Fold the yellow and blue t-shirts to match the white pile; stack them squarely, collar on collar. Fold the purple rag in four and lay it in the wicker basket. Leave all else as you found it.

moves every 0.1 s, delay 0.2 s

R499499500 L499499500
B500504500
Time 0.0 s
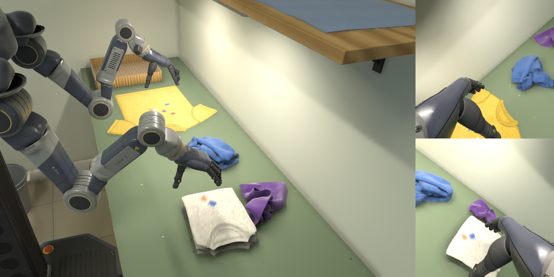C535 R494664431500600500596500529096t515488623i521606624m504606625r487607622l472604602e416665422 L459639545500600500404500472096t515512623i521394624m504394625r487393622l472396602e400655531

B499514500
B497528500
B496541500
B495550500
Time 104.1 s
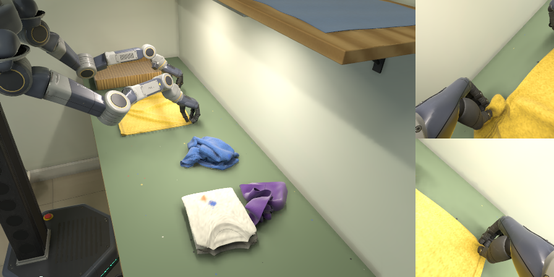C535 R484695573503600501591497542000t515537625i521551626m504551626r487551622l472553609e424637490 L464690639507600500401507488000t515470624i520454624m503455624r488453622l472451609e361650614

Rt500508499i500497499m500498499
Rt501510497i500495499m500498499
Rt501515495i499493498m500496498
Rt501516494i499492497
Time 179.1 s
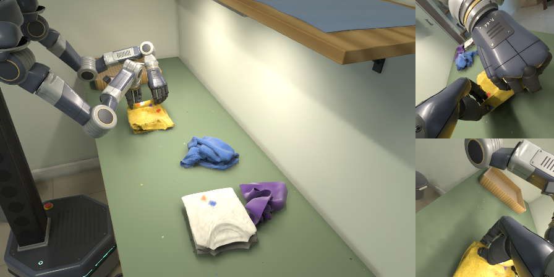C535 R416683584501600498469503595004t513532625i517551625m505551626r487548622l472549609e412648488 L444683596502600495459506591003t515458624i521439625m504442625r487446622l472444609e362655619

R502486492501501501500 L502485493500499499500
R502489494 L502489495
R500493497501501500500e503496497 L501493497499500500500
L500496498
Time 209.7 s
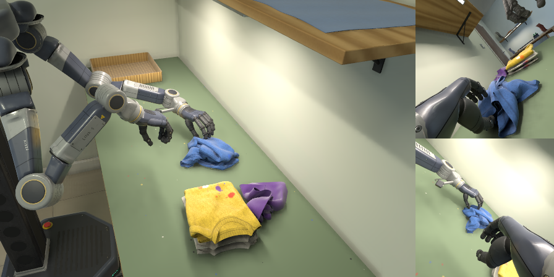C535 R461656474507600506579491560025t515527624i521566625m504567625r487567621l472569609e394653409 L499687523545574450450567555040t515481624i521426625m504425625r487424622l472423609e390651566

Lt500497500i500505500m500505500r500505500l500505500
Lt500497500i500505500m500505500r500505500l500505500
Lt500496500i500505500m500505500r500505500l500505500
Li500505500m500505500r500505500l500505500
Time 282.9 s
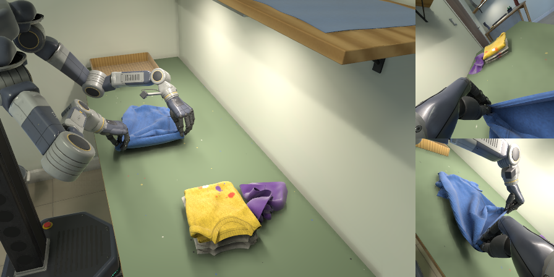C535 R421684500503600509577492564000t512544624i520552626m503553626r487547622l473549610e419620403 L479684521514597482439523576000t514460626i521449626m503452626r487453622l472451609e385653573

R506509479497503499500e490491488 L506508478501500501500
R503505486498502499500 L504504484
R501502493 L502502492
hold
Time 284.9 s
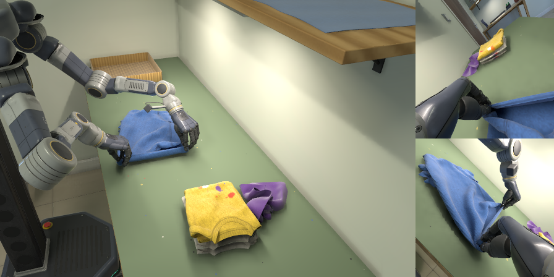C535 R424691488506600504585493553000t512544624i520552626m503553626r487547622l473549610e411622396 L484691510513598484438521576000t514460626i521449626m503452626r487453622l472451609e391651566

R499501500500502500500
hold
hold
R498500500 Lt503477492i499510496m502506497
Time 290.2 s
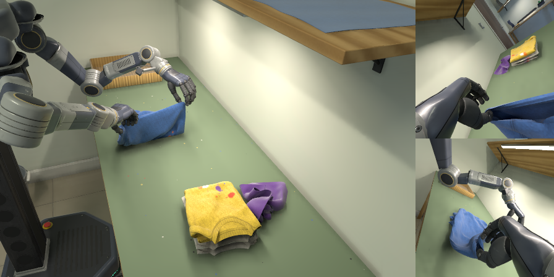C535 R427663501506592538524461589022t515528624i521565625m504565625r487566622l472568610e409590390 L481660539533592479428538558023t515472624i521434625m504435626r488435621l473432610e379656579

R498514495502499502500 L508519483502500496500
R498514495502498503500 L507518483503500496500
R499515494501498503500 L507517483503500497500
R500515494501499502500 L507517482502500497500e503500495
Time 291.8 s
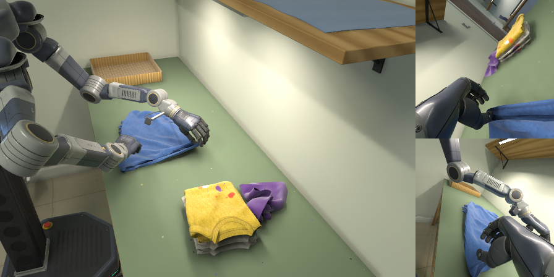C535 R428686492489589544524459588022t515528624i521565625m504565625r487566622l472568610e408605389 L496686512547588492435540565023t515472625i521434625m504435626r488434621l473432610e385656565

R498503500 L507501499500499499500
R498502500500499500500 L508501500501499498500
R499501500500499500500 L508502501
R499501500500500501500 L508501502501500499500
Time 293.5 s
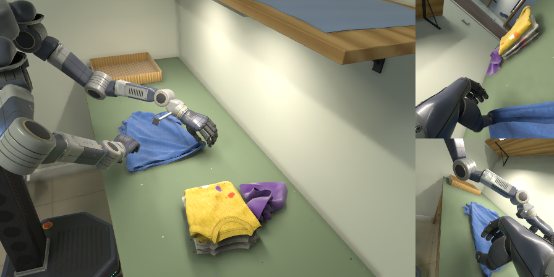C535 R426683491492591540528464589034t515523624i521571625m504572625r487572622l472574610e406600388 L501684512544589491434538565036t515479624i521429625m504428626r488428621l473426610e391651565

R495479508496508499500 L486477513499494506500t500499500
R495481511497508499500 L485479517499493505500
R496483513496508498500 L485479520499493505500
R495484515496508498500 L485479522499494505500
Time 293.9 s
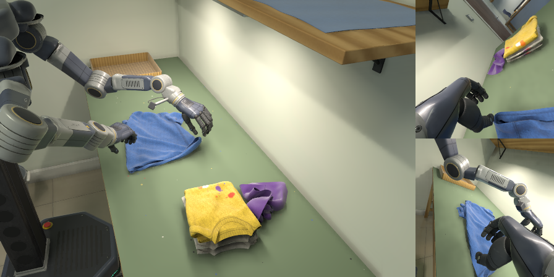C535 R424673494499594533538470587035t515522624i521572625m504572625r487572622l472574610e406594388 L495674518536593491426534558035t515478624i521428625m504428626r488428621l473426610e388652568

R495485516497507499500 L485479523499494505500
R495485516497507499500 L484481523499493505500
R496485515496508498500 L483482523499493505500
R497485514497507498500e522499519 L483482522499493505500
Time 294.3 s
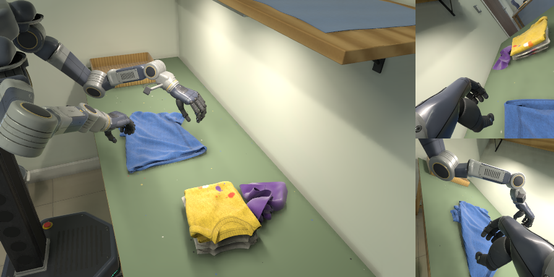C535 R423667500504596528548474584035t515522624i521572625m504572625r487572622l472574610e412594392 L488665528530595493418529550035t515478624i521428625m504428626r488428621l473426610e386653572

R497486512497506499500 L483483521500493504500e497499510
R498486511498506499500 L483484521500492504500
R499485511498505499500 L483484521499492504500
R501486511498504499500 L482485521499492504500
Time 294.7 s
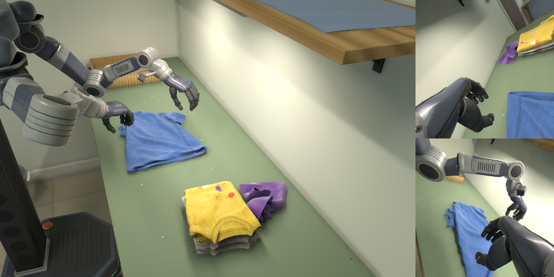C535 R423660505508597523556477580035t515522624i521572625m504572625r487572622l472574610e422593400 L481658538524597495411524539035t515478624i521428625m504428626r488428621l473426610e383653576

R502486511498505499500 L482485521500492503500
R503487511498505499500 L481486522500492503500
R503487512499505499500 L481487522499491504500
R504487511499505498500 L481488522499491504500
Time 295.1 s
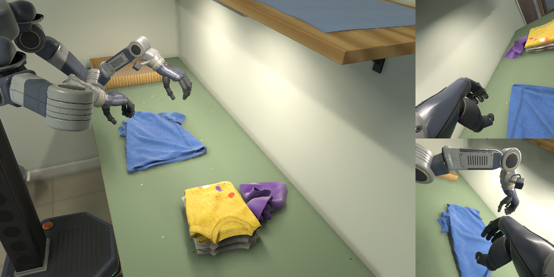C535 R424654510511598519561478576035t515522624i521572625m504572625r487572622l472574610e429589409 L473651547520598497406520528035t515478624i521428625m504428626r488428621l473426610e381654578

R504488510498504499500e510487521 L481488521500492504500
R503490508498503499500e508487516 L484491517500494503500
R502492506499503499500e505493513 L488493512499496502500
R501496503 L493496506
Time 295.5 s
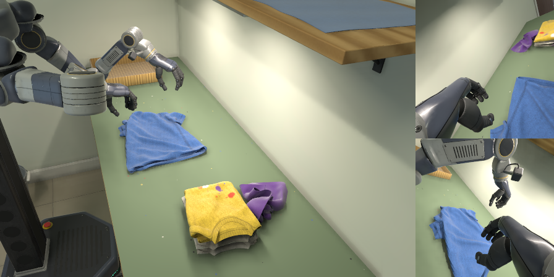C535 R426649514513598516566479573035t515522624i521572625m504572625r487572622l472574610e434585417 L465647556515599498402515516035t515478624i521428625m504428626r488428621l473426610e380654581

hold
R499499500
L500500500
L499500500 B500502500
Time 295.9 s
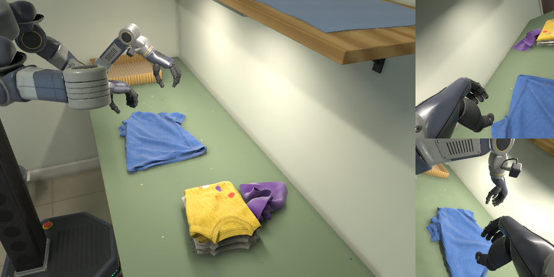C535 R427648515514598515567479571035t515522624i521572625m504572625r487572622l472574610e434584419 L463646558514599498402514514035t515478624i521428625m504428626r488428621l473426610e380654581

B499510500
L499500501500499500500 B497524500
B495537500
L496499506 B494543500
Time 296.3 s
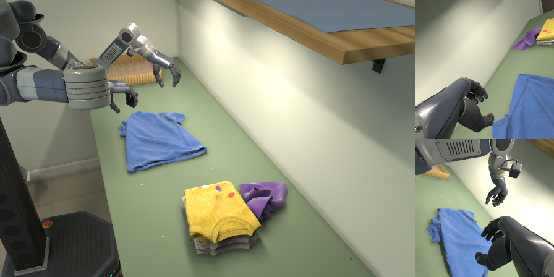C535 R425648518514598516567479571035t515522624i521572625m504572625r487572622l472574610e432584424 L462646561514599499402514514035t515478624i521428625m504428626r488428621l473426610e378654586

B494539501
B496527501
B498511500
hold
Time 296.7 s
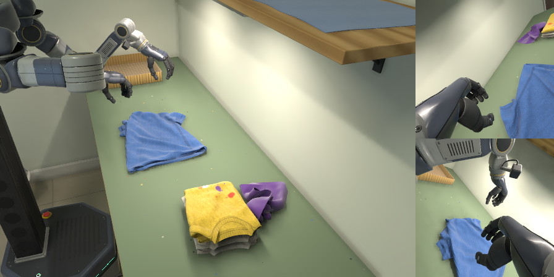C535 R417648537514598514566480572035t515522624i521572625m504572625r487572622l472574610e426584439 L454646580514599497402515513035t515478624i521428625m504428626r488428621l473426610e371654601

hold
R499500499
L497500505500500500500
hold
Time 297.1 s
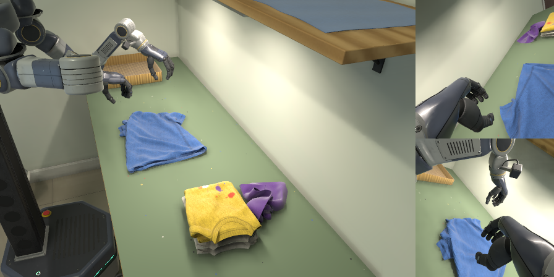C535 R418649534514598516567479571035t515522624i521572625m504572625r487572622l472574610e425584439 L455646577514599498402514513035t515478624i521428625m504428626r488428621l473426610e371654601

hold
hold
hold
hold
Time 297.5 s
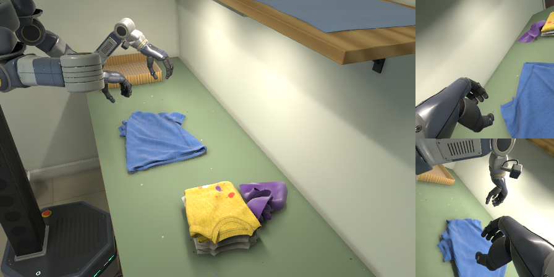C535 R418648535514598515567479572035t515522624i521572625m504572625r487572622l472574610e425584439 L454646578514599498402514513035t515478624i521428625m504428626r488428621l473426610e371654601

R497503504499501501500t500503500i500496500m500496500r500497499l501497500 L504505500t500499500m500501500r500501500
R495508508t500505500i500498500m500499500 L509512500500501501500
R495513511498502502500t500503500i500497500m500498500 L515520500500502502500
R494517512497503503500t500504499i500498500r500499500 L519524500500503502500
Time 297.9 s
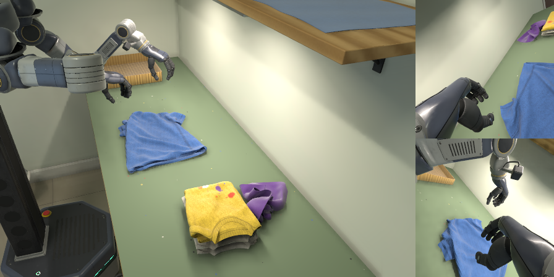C535 R417650537513598514567480571031t515524624i521570625m504570625r487570621l473572610e427586442 L457649578513599498402513514034t515478624i521428625m504429626r488428621l473426610e371654601

R493519513497503503500t501510498i500494499m500497500 L518526500501503502500
R493521513497503503500t500501500i500499500m500499500e509514530 L517526500501502502500
R493522512497503503500t499497501i500501500m500499500e507514528 L516526500500502502500
R493522511497503503500e505515526 L514525500500502501500
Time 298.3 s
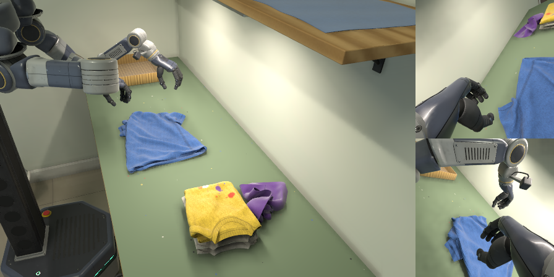C535 R414659542509599509571487569021t516531623i521566625m504568625r487569621l473571610e432592455 L465660578509600499402509518034t515477624i521428625m504429626r488428621l473426610e372654599

R493523510497503503500 L512525499501502501500
R494524510497503502500 L511526499501503502500
R494525509498504502500t500499500 L510525499500502502500
R494527508498505502500e500519520 L508525499500502502500
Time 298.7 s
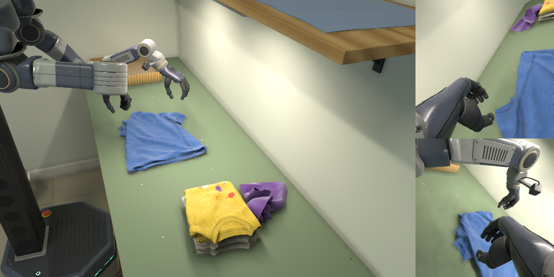C535 R412670547505600504575494566027t515526624i521568625m504568625r487569621l473571610e434600466 L471672578505600499403505522034t515477624i521428625m504429626r488428621l473426610e374653598

R493528507498505502500 L507525499501502502500
R493528506498505502500 L506523499501502502500
R495524504499504502500 L504518500501501502500
R497518502499503501500 L502513500
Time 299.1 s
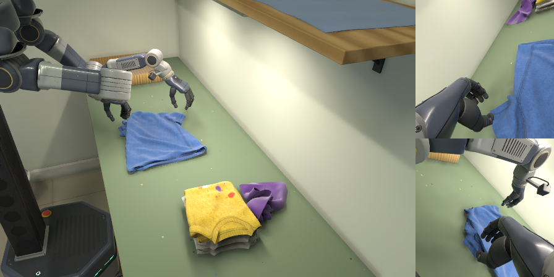C535 R409682550501600501580499560028t515525624i521568625m504568625r487569621l473571610e434610474 L475684578501600500403501525034t515477624i521428625m504429626r488428621l473426610e375653597

R498509501e499504505 L500506499500501500500
R498502500
hold
hold
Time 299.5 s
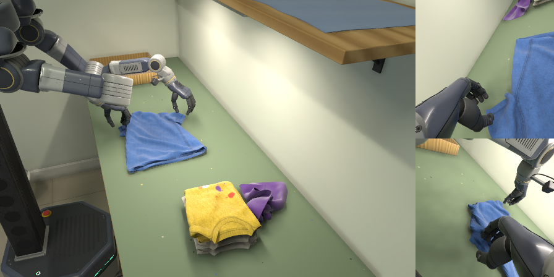C535 R408687551500600500582500558028t515525624i521568625m504568625r487569621l473571610e433613477 L476687577500600500403500526034t515477624i521428625m504429626r488428621l473426610e376652596

hold
hold
L500499499
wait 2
L499499499
hold
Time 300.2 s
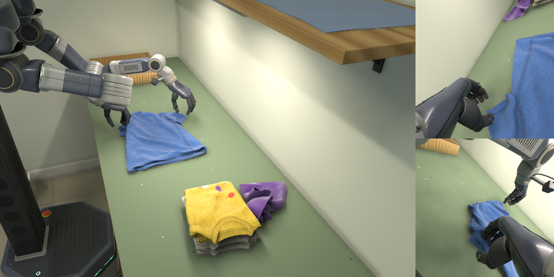C535 R408687551500600500582500558028t515525624i521568625m504568625r487569621l473571610e433613477 L476687577500600500403500526034t515477624i521428625m504429626r488428621l473426610e376652596

hold
R500502500 L499502500
R500505501 L499506500
R500509501 L499509500
R501511501 L499511500
R502512501 L499512500
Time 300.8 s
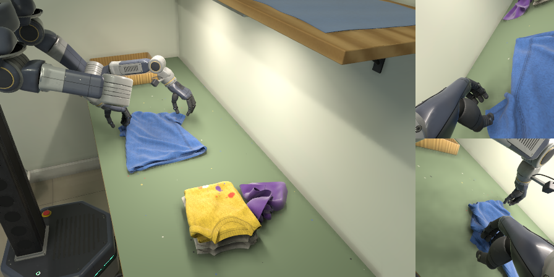C535 R409690551500600500582500558028t515525624i521568625m504568625r487569621l473571610e432615477 L476690577500600500403500526034t515477624i521428625m504429626r488428621l473426610e375653596

R501512500 L499511500
R500509500e499504501 L499509500
R500506501e500501502 L499506500
R500503501e500500501
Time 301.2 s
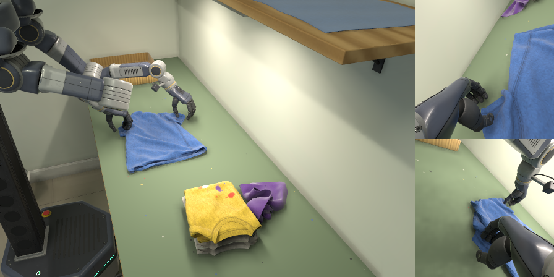C535 R409695552500600500582500558028t515525624i521568625m504568625r487569621l473571610e432617477 L476695578500600500403500526034t515477624i521428625m504429626r488428621l473426610e375654595

Rm500501501e500500500
Lt500501500
hold
Ri500501501m500502501
Rr501501501
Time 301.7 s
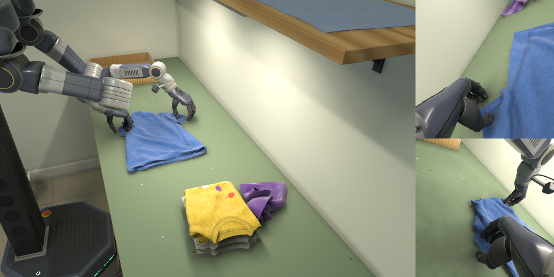C535 R410695552501600500582500558027t515525624i521568625m504567625r487568621l473571610e432617477 L476695578500600500403500526034t515477624i521428625m504429626r488428621l473426610e375654595

Rt500504500i500497500m500497501r500497501l500496500 Lt500497501i500503501m500505500r500504500l500503500
Rt500505500i500494500m500496501r500496500 Lt500496500i500504500l500504500
Rt500505500i500494500m500496500r500495500l500495500 Lt500496500i500505500m500506500r500505500l500504500
R499502499500500501500t500505500i500495500m500495500r500494500l500495500 Lt500494500i500507500m500506500r500504500l500505500
Rt500504500i500494500m500495500r500495500l500494500 Li500505500m500506500r500504500l500505500
Rt500504500i500494500m500495500r500495500l500494500 Lt500494500i500506500m500506500r500504500l500506500
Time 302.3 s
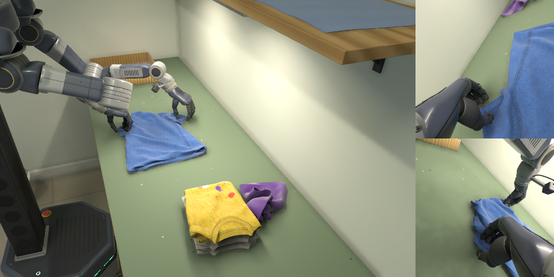C535 R410695552501600500582499558018t515530624i521562626m504564625r488564622l473566610e432617477 L476695578500600500403500526027t515475624i521433625m504435626r488433621l472430610e375654595

Rt500504500i500493500m500495500r500495500l500494500 Lt500493500i500506500m500506500r500504500l500506500
Rt500504500i500492499m500495500r500495500l500494500 Lt500493500i500506500m500506500r500504500l500506500
Rt500505500i500491499m500495500r500495500l500494499 Lt500493499i500506499m500506499r500505500l500506500
Rt500505500i500491498m500494500r500495500l500494499 Lt500491499i500506500m500506500r500504500l500506500
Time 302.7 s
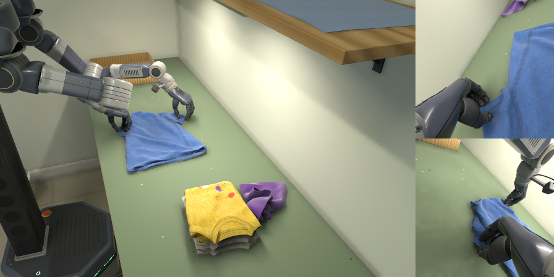C535 R410695552501600500582499558008t515535624i521558627m504558625r488557622l472559610e432617477 L476695578500600500403500526015t515471625i521440626m504442626r488438621l472438610e375654595

Rt500505500i500492498m500494500r500495500l500494500 Lt500492499i500505500m500506500r500505500l500506499
Rt500505500m500494500r500494500 Li500505500m500505500r500505500l500506499
Rt500507499i499498499m500494499r500495500l500497500 L499501499t500493500i500506499m500505500r500505500l500506500
R498501499t500507499i499498499 Li500506498m500504499r500505500
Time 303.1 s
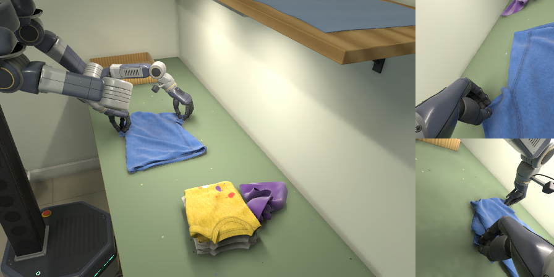C535 R410695552500600500582500558000t515539625i522551626m504552626r487551622l472551609e432617477 L476695578500600500403500526001t515464625i521447626m504449626r488444621l472445609e375654595

Rt500505499i499496499m500499500 Lt501496499i500502499m500503499r500506500l501503500
Rt501509497i499493498m500499499 Lt501491497i499505499m500505498r500505500
Rt502513495i499491497m501498499 Lt502486495i499507498m500506497
Rt502514495m501497498 Lt502484495i499508498
